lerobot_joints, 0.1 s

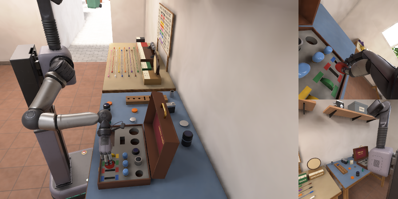R joints 122 131 52 118 18 94 -83, 209 -574 94, -3 -20 -98, -23 -95 20, 3, tips 13 32 105, 20 48 105, 5 48 105, -8 36 46. Torso joints 833. Base. Camera 153 -1141 803, 32 77 -56, 93 -36 4
{"j1.pos": 121.7, "j2.pos": 131.2, "j3.pos": 52.4, "j4.pos": 118.2, "j5.pos": 17.6, "j6.pos": 94.1, "j7.pos": -83.3, "grip.pos": 4, "thumb_x.pos": 12.6, "thumb_y.pos": 32.4, "thumb_z.pos": 104.6, "index_x.pos": 20.2, "index_y.pos": 48.3, "index_z.pos": 104.8, "middle_x.pos": 5.0, "middle_y.pos": 48.2, "middle_z.pos": 105.3, "ring_x.pos": -8.2, "ring_y.pos": 36.5, "ring_z.pos": 46.5, "t1.pos": 833.3, "forward.pos": 0.0, "left.pos": 0.0, "turn_left.pos": 0.0}

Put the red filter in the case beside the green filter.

{"j1.pos": 121.7, "j2.pos": 130.9, "j3.pos": 48.4, "j4.pos": 117.4, "j5.pos": 14.6, "j6.pos": 92.3, "j7.pos": -79.7, "grip.pos": 0, "thumb_x.pos": 13.6, "thumb_y.pos": 45.4, "thumb_z.pos": 99.9, "index_x.pos": 18.9, "index_y.pos": 42.4, "index_z.pos": 102.8, "middle_x.pos": 4.6, "middle_y.pos": 41.7, "middle_z.pos": 102.5, "ring_x.pos": -8.2, "ring_y.pos": 36.5, "ring_z.pos": 46.4, "t1.pos": 833.3, "forward.pos": 0.1, "left.pos": -0.1, "turn_left.pos": 0.0}
